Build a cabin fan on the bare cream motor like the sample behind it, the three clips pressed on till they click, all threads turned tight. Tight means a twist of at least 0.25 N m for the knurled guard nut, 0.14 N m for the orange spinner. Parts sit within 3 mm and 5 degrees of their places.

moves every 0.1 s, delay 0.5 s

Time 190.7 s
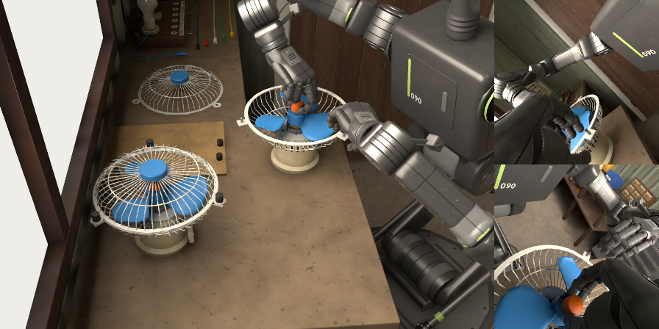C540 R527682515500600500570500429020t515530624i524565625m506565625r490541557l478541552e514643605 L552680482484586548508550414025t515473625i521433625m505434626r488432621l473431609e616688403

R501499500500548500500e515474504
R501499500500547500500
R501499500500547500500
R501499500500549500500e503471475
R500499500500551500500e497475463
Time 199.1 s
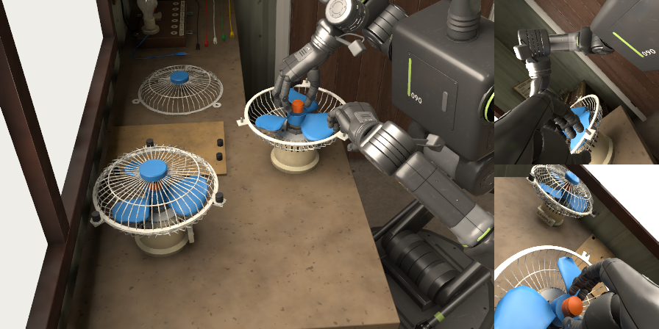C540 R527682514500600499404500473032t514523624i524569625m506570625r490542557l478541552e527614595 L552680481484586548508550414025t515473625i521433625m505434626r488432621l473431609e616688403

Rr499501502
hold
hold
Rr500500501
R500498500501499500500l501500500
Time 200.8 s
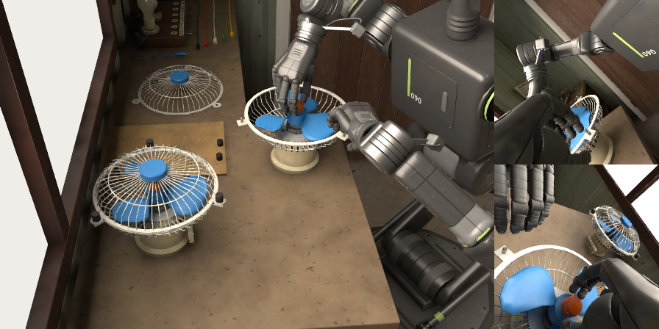C540 R527682515500600500449500414036t515521624i524572626m506572626r490540566l479539559e523629612 L552680482483586548508550414025t515473625i521433625m505434626r488432621l473431609e616688403

R502498500500445501500
R502500500499445500500
R502500500500444500500e484505456
R501500500500444500500
R501499499500444501500e490498450
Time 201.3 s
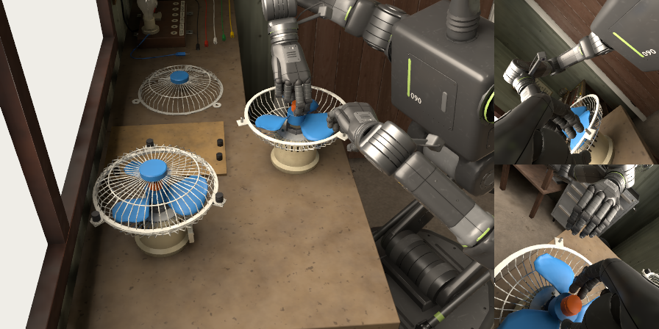C540 R527682515500600501532501405036t515521624i524572626m506572626r490540566l479539559e516647613 L552680482484586548508550414025t515473625i521433625m505434626r488432621l473431609e616688403

R501499500500445500500e493497450
R501499500500446501500
R501500500500447501500e499496455
R501500500500453501500e505478466
R501499501501471501500e507474482
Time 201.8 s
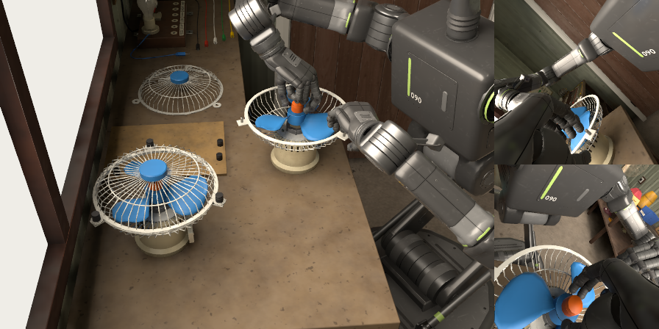C540 R527682515500600500596500472036t515521624i524572626m506572626r490540566l479539559e508652594 L552680482484586548508550414025t515473625i521433625m505434626r488432621l473431609e616688403

hold
hold
R500501501500500500500
Rt500501500i500498500m500498500
R500499501t500507500i500492500m500493500
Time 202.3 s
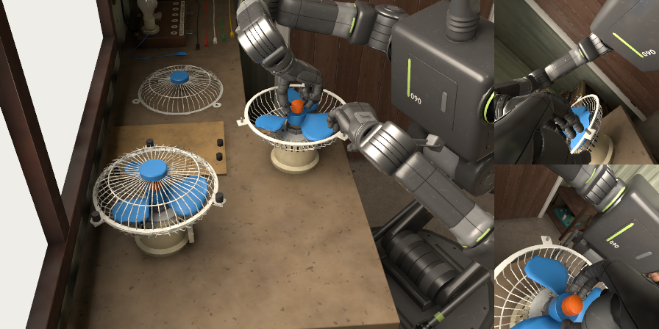C540 R527682514500600500583500555036t515521624i524572626m506572626r490540566l479539559e507648573 L552680481484586548508550414025t515473625i521433625m505434626r488432621l473431609e616688403

R501499502499501500500t500512500i500488500m500489500
R501499502499503500500t501504499i500497499m500498499
R501499501500506500500t501506498i499497498m500497498r500501498l500500498
R500500501500519500500t501510497i499496498m500496497r500500497
R501499501500538500500t501511497l501500497e500499529
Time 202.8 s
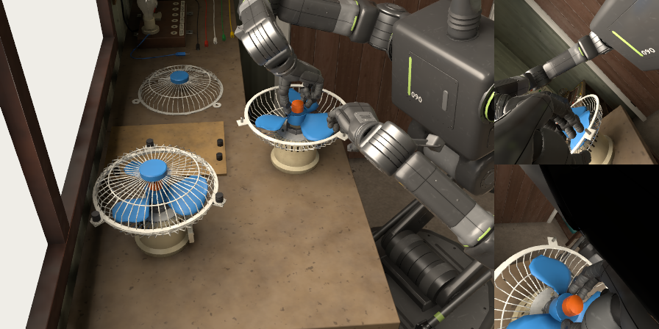C540 R527682514500600500581500558035t515521624i524572626m506572626r490540566l479539559e508645571 L552680481484586548508550414025t515473625i521433625m505434626r488432621l473431609e616688403

R501499502500551500500i499495499m500495499r500500497
R501499502500555500500t502510498i499494499r500500497l501501497e504499546
R501498501499556500500m500495499
R501499501499555500500r500500497l500500498e512497551
R501499501499555500500l500500498
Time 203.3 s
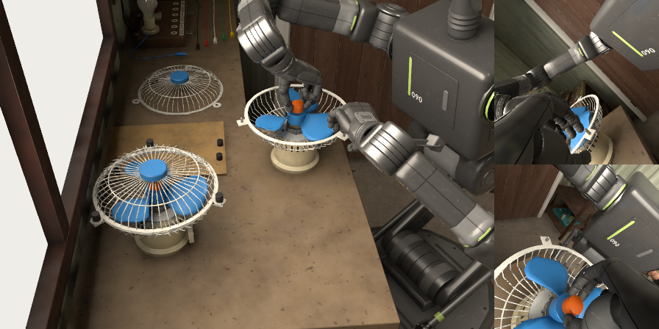C540 R527682514500600500590500543021t514529623i524565625m506565624r490540564l479539558e508645574 L552680481483586548508550414025t515473625i521433625m505434626r488432621l473431609e616688403

R501499501500555500500e518493545
R501499501500556500500r500501498l500501498
R500499500500555500500
R501499500499553501500e520485528
R501499500499550501500r500501499l500501499e520476517
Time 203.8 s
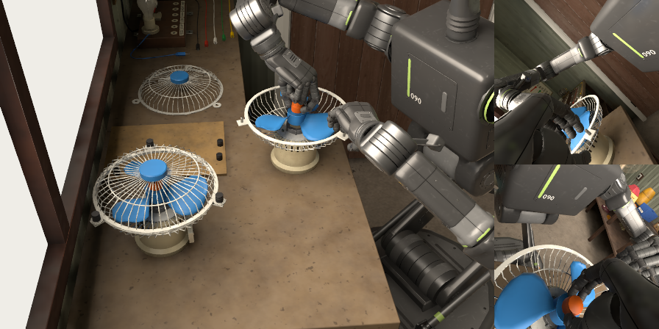C540 R527682515500600500588500452020t514529624i524565625m507565625r490540560l479540554e511644596 L552680482483586548508550414025t515473625i521433625m505434626r488432621l473431609e616688403

R501499500500549500500
R501499500500548500500e515469498
R501499500500547500500r499501499
R500499500500549500500e503473478
R500499500500550500500
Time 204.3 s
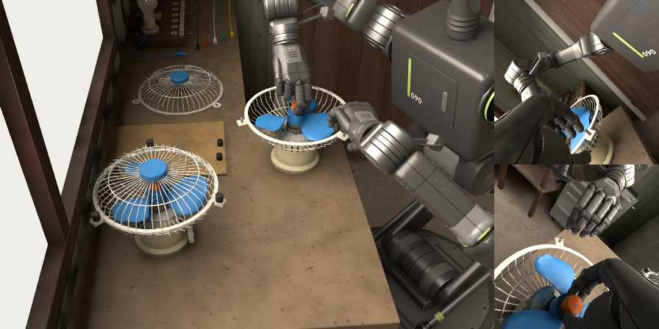C540 R527682515500600500514500401020t515529624i524565625m507564625r490541558l478541552e520640615 L552680482483586548508550414025t515473625i521433625m505434626r488432621l473431609e616688403

R500499500500552500500e496475456
R500499500500553500500
R500499500499538500500
R500499500500519501500
R500499501t501512497i499497499r500501499
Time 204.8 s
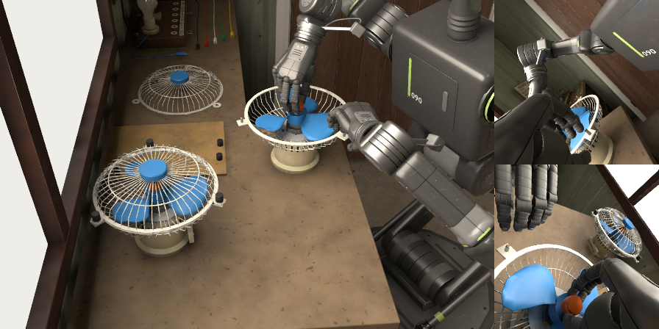C540 R527682515500600501436501423020t515529624i524564625m507564625r490542556l478542551e526626613 L552680482484586548508550414025t515473625i521433625m505434626r488432621l473431609e616688403

hold
hold
R500499501500500500500
hold
hold
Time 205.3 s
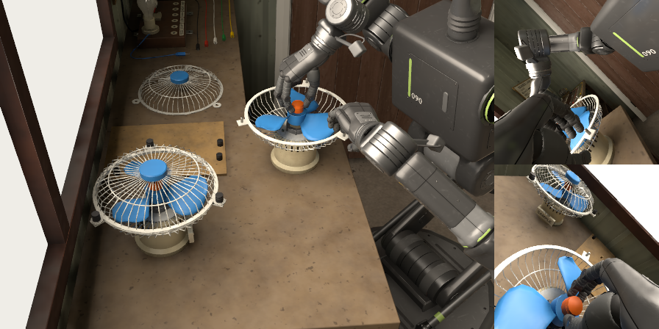C540 R527682515499600500404499473020t515528624i524564625m507563625r490542556l478542551e526615595 L552680481484586548508550414025t515473625i521433625m505434626r488432621l473431609e616688403

hold
Rt501509498i500498499m500497499
Rt500502500i500499500m500499500
Rt500499500i500501500m500501500
Rt500499500i500502500m500502500
Rt500499500i500502500m500503500
Rt500498500i500503500m500503500
Rt500495500i500506500m500506500r500499502l500499501
Rr500499504l501498503
Rm500504500l501498505
Rt501499500m500502500r500499506
